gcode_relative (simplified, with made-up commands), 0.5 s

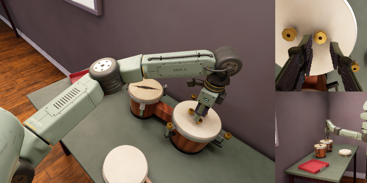R 559 -528 215, 2 -1 -100, -87 49 -2, 29. Base. Camera 122 -303 697, 74 4 -68, 12 -99 7

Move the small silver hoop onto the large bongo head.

G91 G1 X49.5 Y109.8 Z10.7 A-5.8 B-10.7 C18.5 S12.6
